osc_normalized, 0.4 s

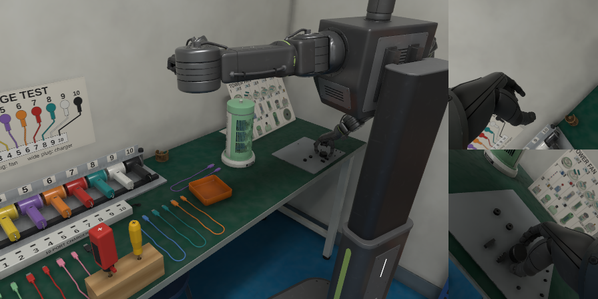R 383 -261 820, 0 0 -100, 89 45 0, 47, tips 12 10 105, 20 69 105, 5 69 105, -9 34 55, -18 32 50. L 487 386 1230, 42 4 -91, -90 -8 -42, 23, tips 13 -15 104, 13 -64 105, 6 -37 62, -8 -33 55, -18 -33 50. Base. Camera -588 836 1582, 76 -45 -48, -50 -87 2

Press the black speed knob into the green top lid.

[0.000, 0.000, 0.000, 0.000, 0.000, 0.000, 0.19, 0.000, 0.046, 0.000, 0.000, -0.051, 0.000, 0.000, -0.052, -0.001, 0.000, 0.000, 0.000, 0.000, 0.000, 0.000, 0.000, 0.000, 0.000, 0.000, 0.000, 0.000, 0.42, 0.000, 0.000, 0.000, 0.000, 0.000, 0.000, 0.000, 0.000, 0.000, 0.000, 0.000, 0.000, 0.000, 0.000, 0.000, 0.000, 0.000, 0.000]
